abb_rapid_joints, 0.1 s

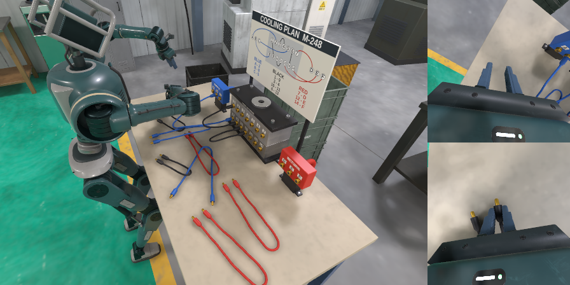R joints 87 1 -109 89 -78 43 -28, 355 164 33, -16 48 -86, 95 31 -1, 16. L joints 121 69 -112 115 -99 82 65, 469 346 217, 37 14 -92, 33 -94 -1, 28. Torso joints 411. Base. Camera 109 -960 808, 32 67 -67, 90 -43 1
T_ROB_R: MoveAbsJ [86.7,1.5,-109.1,88.6,-77.9,42.8,-28.0], vmax, fine, tool0;
T_ROB_R: g_MoveTo 16.4;
T_ROB_L: MoveAbsJ [120.9,68.9,-112.3,115.2,-98.8,82.1,64.9], vmax, fine, tool0;
T_ROB_L: g_MoveTo 28.3;
Set_torso [410.8];
Set_base [0.0,0.0,0.0];

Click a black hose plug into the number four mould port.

T_ROB_R: MoveAbsJ [88.5,-3.4,-109.0,86.8,-77.1,42.4,-24.8], vmax, fine, tool0;
T_ROB_R: g_MoveTo 0.4;
T_ROB_L: MoveAbsJ [120.9,68.9,-112.4,115.2,-98.9,82.0,64.9], vmax, fine, tool0;
